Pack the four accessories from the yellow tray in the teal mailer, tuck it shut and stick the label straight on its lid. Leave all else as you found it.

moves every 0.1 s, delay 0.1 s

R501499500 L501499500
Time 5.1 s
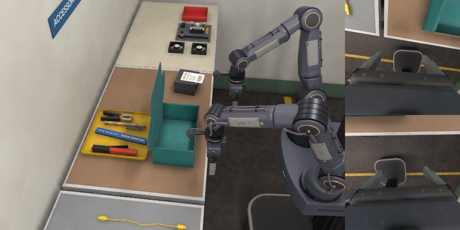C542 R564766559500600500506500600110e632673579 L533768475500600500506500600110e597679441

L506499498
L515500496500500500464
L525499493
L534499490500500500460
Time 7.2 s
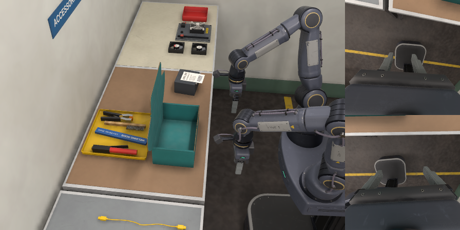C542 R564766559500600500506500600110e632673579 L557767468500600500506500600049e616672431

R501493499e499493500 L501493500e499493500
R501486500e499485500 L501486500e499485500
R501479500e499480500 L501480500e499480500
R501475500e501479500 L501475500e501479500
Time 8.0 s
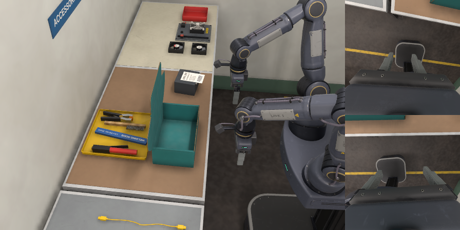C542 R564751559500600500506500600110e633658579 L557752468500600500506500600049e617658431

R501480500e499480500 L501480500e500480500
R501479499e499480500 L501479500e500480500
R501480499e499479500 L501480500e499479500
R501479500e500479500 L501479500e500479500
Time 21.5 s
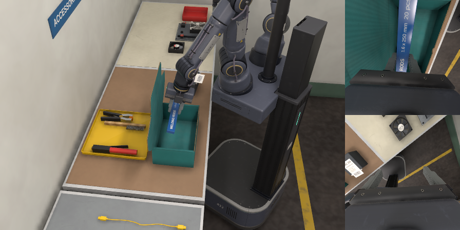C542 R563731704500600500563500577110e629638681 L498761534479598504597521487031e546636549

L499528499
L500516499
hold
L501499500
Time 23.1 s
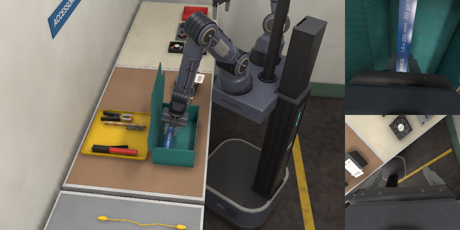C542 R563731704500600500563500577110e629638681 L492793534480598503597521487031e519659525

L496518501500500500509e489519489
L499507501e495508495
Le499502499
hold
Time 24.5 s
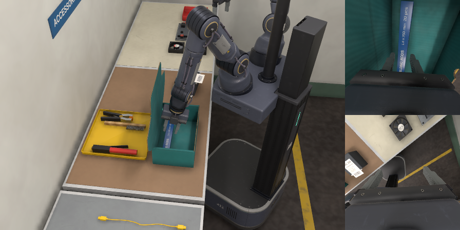C542 R563731704500600500563500577110e629638681 L495779534479598503597521487040e530644538

L507465493500498500500
L504469486501496500500
L500468475502494501500
L497464464502491501500
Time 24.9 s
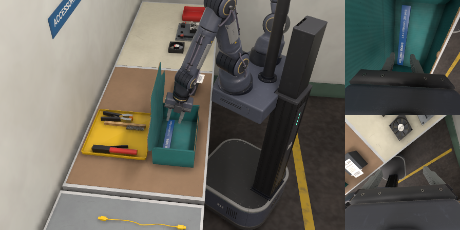C542 R563731704500600500563500577110e629638681 L497764530479598503597521491040e542637549

L493461456503488501500
L490461454504486501500
L485462453504484502500
L481463453504482502500
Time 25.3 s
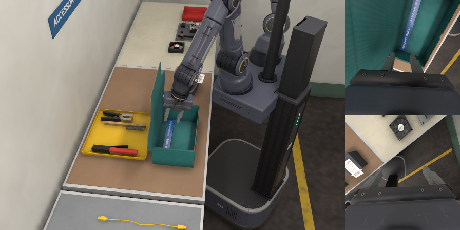C542 R563731704500600500563500577110e629638681 L493747511477597503597523511040e544636551

L476467456505482502500
L470469456505481501500
L462477461504480501500
L454485468504480501500
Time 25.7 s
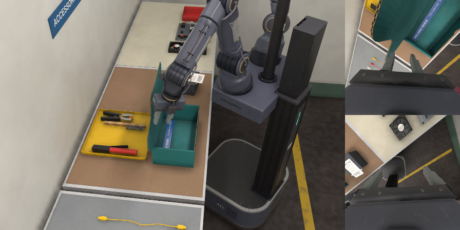C542 R563731704500600500563500577110e629638681 L482733492474597503589523539040e537640543

L449498481504480501500
L448509494503480501497
L449520507502479501500
L452529517502478501500
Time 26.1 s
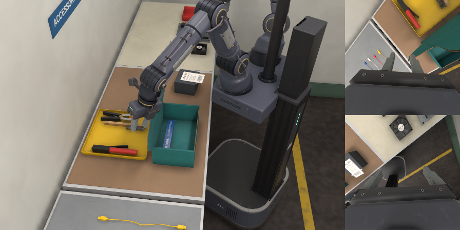C542 R563731704500600500563500577110e629638681 L459734485473596501573520565039e525648536

L457534524502478501500
L462536528502479501500
L465538531501479501500
L469538533501480501500
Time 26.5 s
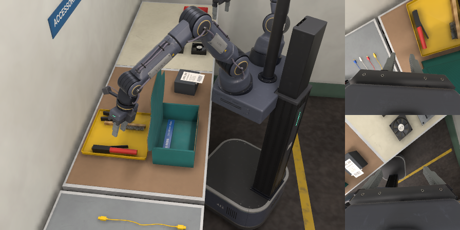C542 R563731704500600500563500577110e629638681 L440750496473596495548518586037e512656537

L471539536501482501500
L474538536501484501500
L478535536501486501500
L482531533501489501500
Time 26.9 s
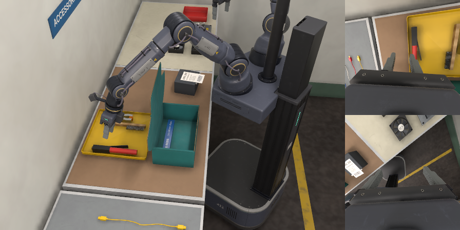C542 R563731704500600500563500577110e629638681 L428767512475596490524516596037e499665545

L487524526501492500500
L493514517500496500500
L497506509500498501500
hold
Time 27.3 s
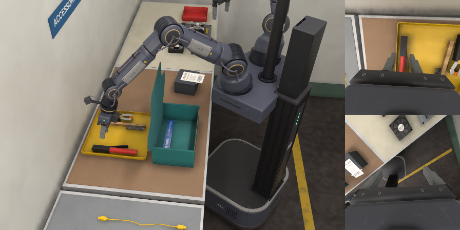C542 R563731704500600500563500577110e629638681 L422777522476596488514516598037e493670551

hold
hold
L498507499500500497500
L495517498499499494500
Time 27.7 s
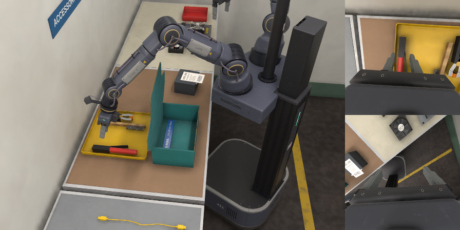C542 R563731704500600500563500577110e629638681 L422778522477597488514516598037e492672551

L493525496499498493500
L493526496499499494500
L496526496
L498522497500499499500
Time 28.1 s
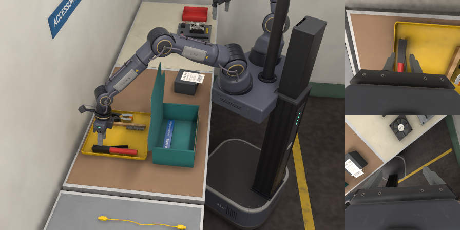C542 R563731704500600500563500577110e629638681 L418790520486598486514516598037e485684551

L498517497
L499514498
L500508499
hold
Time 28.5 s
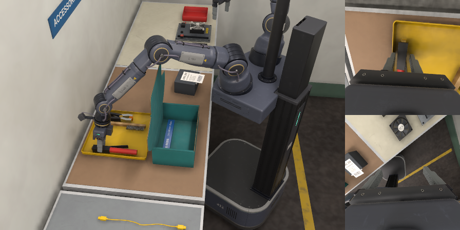C542 R563731704500600500563500577110e629638681 L417796520486598486513515598037e483690550

hold
L502498500500501500463
hold
L501499500
hold
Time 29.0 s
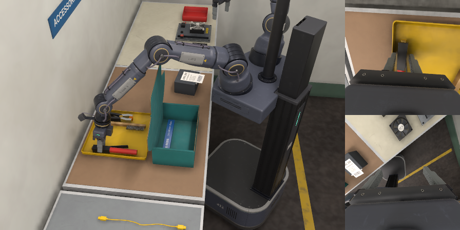C542 R563731704500600500563500577110e629638681 L418796519486598486514515598025e483690550

hold
hold
L502487501
L503474501
L503462495500502500500
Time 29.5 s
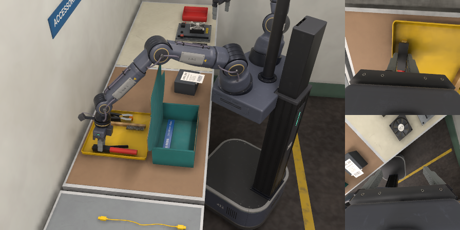C542 R563731704500600500563500577110e629638681 L418793520486598487514515598024e484686550

L504457488500504500500
L506454476500507499500
L509452466500510499500
L514452461501512499500
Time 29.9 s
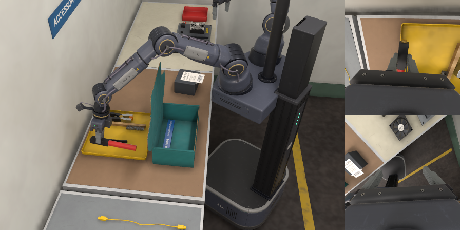C542 R563731704500600500563500577110e629638681 L419775512485598488522515596023e491676545

L518454462501513499500
L523454462500514498500
L528456464500515498500
L533456466501516498500
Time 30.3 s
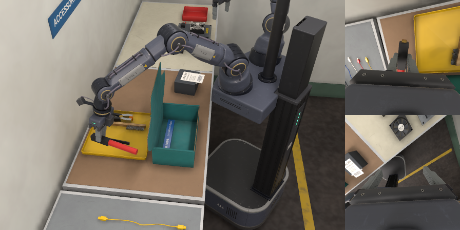C542 R563731704500600500563500577110e629638681 L427756496485599492541514590023e501668536

L538458469501517498500
L543461474500518498500
L548464480500518498500
L553468487501518498500
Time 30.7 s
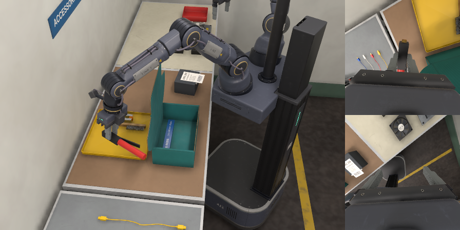C542 R563731704500600500563500577110e629638681 L444739483486599497563512577023e514658532

L558472494501518498500
L561479503501519498500
L560487512501519497500
L559496522501519497500
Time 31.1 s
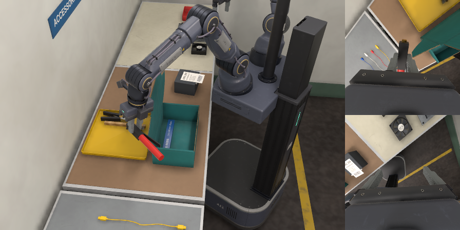C542 R563731704500600500563500577110e629638681 L469728482488599502582509556023e529646537

L555503530501518497500
L550511536501517497500
L546518541501517498500
L539523545502517498500
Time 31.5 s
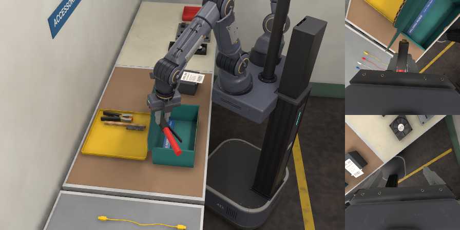C542 R563731704500600500563500577110e629638681 L491732495492599507594505533023e541637548

L533526548502517498500
L526530547501515498500
L522533548501514498500
L517535549501513498500
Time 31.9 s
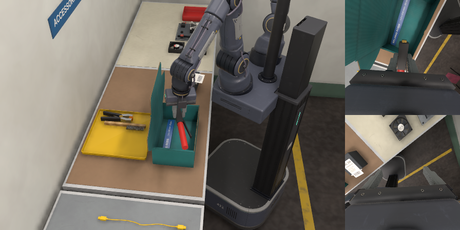C542 R563731704500600500563500577110e629638681 L505744516497599510600502509023e547635553

L513536548501512498500
L509535545501511499500
L505531538500508500500
L502523528500505500500
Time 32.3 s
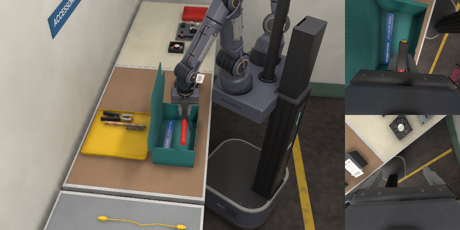C542 R563731704500600500563500577110e629638681 L509760536501599512600500491023e544636550

L501516520500503500500
L501507509500501500500
hold
hold
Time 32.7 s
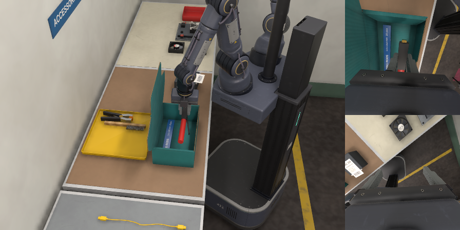C542 R563731704500600500563500577110e629638681 L510767543502599513599500487023e540637548

hold
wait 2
L500499499
hold
L501500499
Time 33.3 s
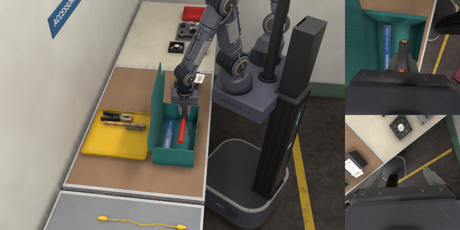C542 R563731704500600500563500577110e629638681 L509767543502599512599500488023e540638548

hold
L501499499
L501500499
L502510499499500498500
L504522499499500496500
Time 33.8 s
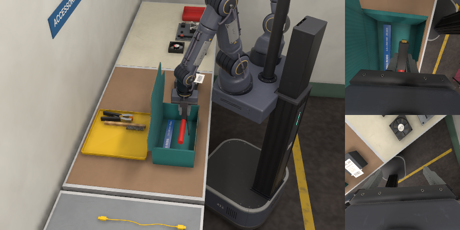C542 R563731704500600500563500577110e629638681 L510767543502599512599500488023e538639546

L505534498499501494500e464523475
L506541497499500493500e457531473
L506543498499500494500e455535478
L506538499498500495500e460534488
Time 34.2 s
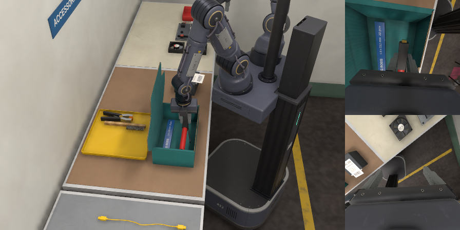C542 R563731704500600500563500577110e629638681 L512784542511599512599490487023e520651535

L506529501e470527493
L504519501499500499510e481518496
L503509500500500500509e490509499
L502503500e497503500
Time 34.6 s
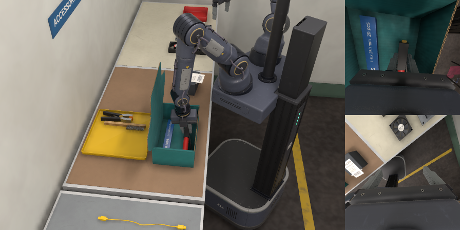C542 R563731704500600500563500577110e629638681 L513795542515598510598486487024e510660533

Le500501499
hold
hold
hold
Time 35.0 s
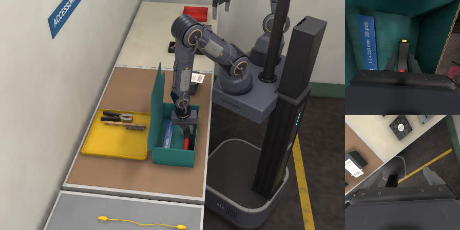C542 R563731704500600500563500577110e629638681 L513796542515598511598486487032e510660533

hold
L499487499
L497473497
L496460492500498500500
L494452486499496500500
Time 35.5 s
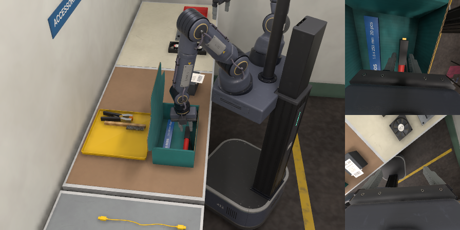C542 R563731704500600500563500577110e629638681 L512785541515598511598486489032e519651536

L492449475499493500500
L491451464499491500500
L490454457499489500500
L488457454499487501500
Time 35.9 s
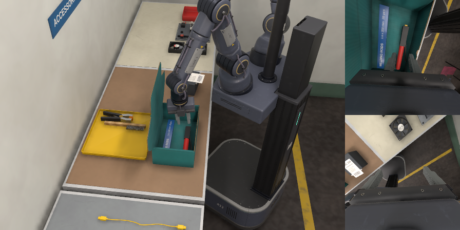C542 R563731704500600500563500577110e629638681 L507764527513599510599486502032e535640544

L485459451499485501500
L482461452498485500500
L478463454498484500500
L473463454498483501497
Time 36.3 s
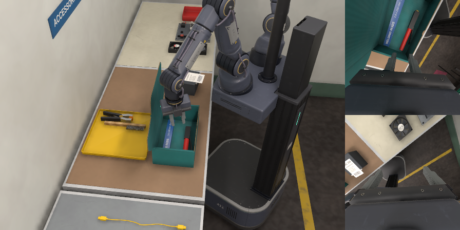C542 R563731704500600500563500577110e629638681 L499747506510599511596488525032e536640544

L467466458498482501500
L460470464498482501500
L454478475497483501500
L447485487497483501500
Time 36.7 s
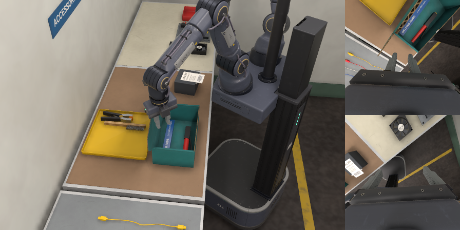C542 R563731704500600500563500577110e629638681 L481733491506599510586490550029e528646538

L446497504498483500500
L445507519498482500500
L449517531498481501500
L456522538497481501497
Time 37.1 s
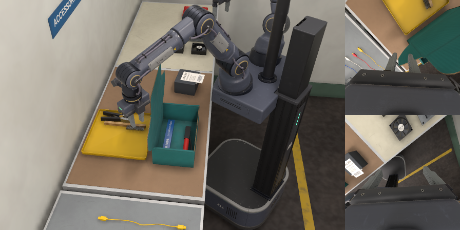C542 R563731704500600500563500577110e629638681 L458736497504600508570492571029e517653536

L463526543497482501500
L468528546498482501500
L473530547498482501496
L476531547498483500500e481511512
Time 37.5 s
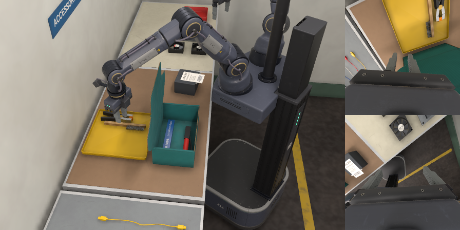C542 R563731704500600500563500577110e629638681 L443749517501600505548495588025e508657541

L479533549498485500500
L482534549498485501500
L486534549498486501500
L488534549498488501500
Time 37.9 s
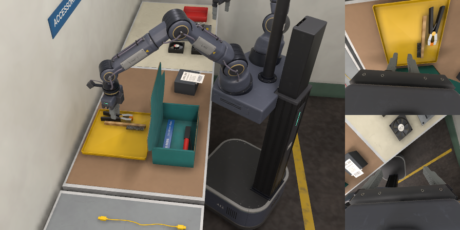C542 R563731704500600500563500577110e629638681 L434764539500600502527498596025e499663549

L491533547499490500500
L494530541499491500500
L497523533500494501500
L499515521500496501500
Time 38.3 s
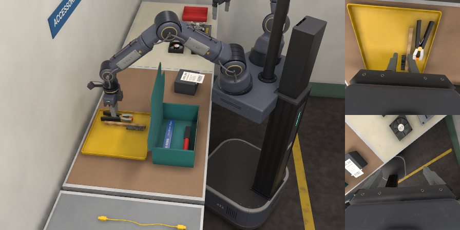C542 R563731704500600500563500577110e629638681 L431777557500600500514500599025e492669558

L500507510
L501501503
hold
hold
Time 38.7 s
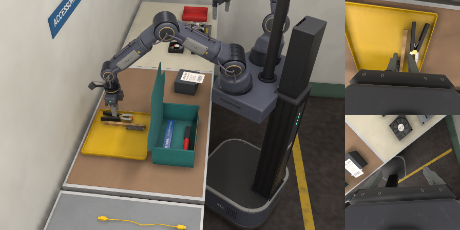C542 R563731704500600500563500577110e629638681 L431779560500600500513500599025e491670560

hold
L501499500
hold
L501499501
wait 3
L503511500
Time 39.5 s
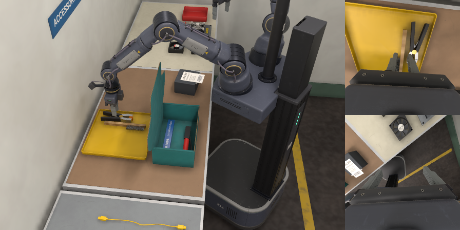C542 R563731704500600500563500577110e629638681 L430779560500600500513500599025e491670560

L504524500
L504534500500501500500
L503536500
L503531499
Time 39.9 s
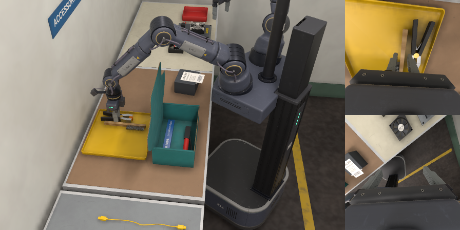C542 R563731704500600500563500577110e629638681 L432793560500600500513500599025e486678560

L502523500
L501510500
hold
hold
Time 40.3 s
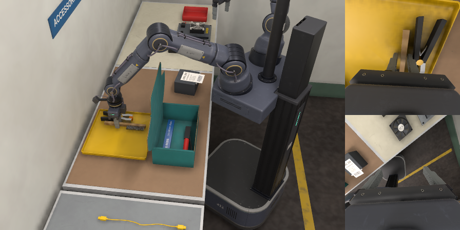C542 R563731704500600500563500577110e629638681 L432799560500600500514500599025e484682560

L501499500500500500474
hold
hold
hold
hold
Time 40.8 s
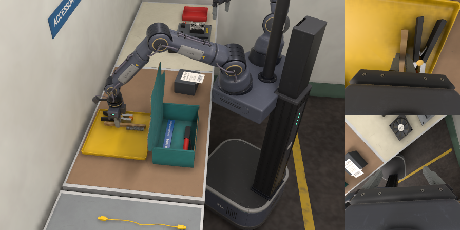C542 R563731704500600500563500577110e629638681 L432799560500600500514500599013e484682560

hold
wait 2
L501487500
L501473499
L502458496500504500500
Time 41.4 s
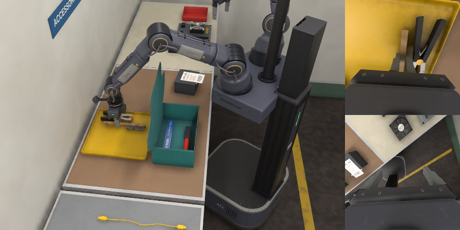C542 R563731704500600500563500577110e629638681 L432796560500600500513500599013e486678560

L504449493500508500500
L506444487499512500500
L508442481498516500500
L510442477498519500500
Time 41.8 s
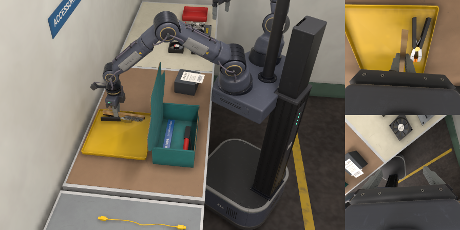C542 R563731704500600500563500577110e629638681 L433774555499600499527501596013e496664556

L512443476498521500500
L515444476498523500500
L517444476498524499500
L520446477497525499500
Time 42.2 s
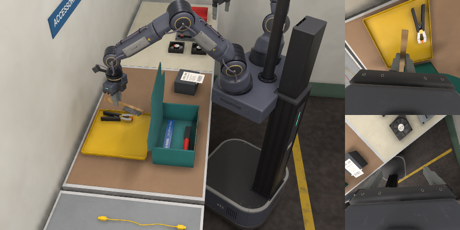C542 R563731704500600500563500577110e629638681 L438749545498600497557504582013e510652551

L523445478497526499500
L526448481498525499500
L530448481498526499500
L535452485498526498500
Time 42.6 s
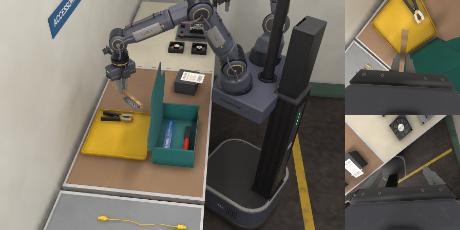C542 R563731704500600500563500577110e629638681 L449726536497600494584506554013e527642549

L540454488498525498500
L547460492499524498500
L553470495500523498500
L554486499500520498500
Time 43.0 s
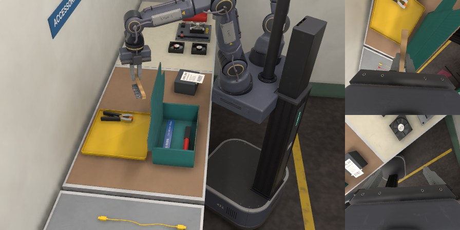C542 R563731704500600500563500577110e629638681 L467708531497600493598504519013e548635550

L554501502500517498500
L551520505501516498500
L545535506502514498500
L536546508502510498500
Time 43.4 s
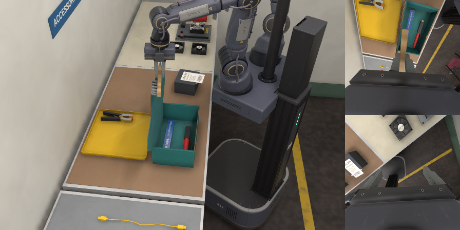C542 R563731704500600500563500577110e629638681 L489712532498600495600502493013e566634552

L528553508502505499500
L521557508502502499500
L515557509502500499500
L512559510
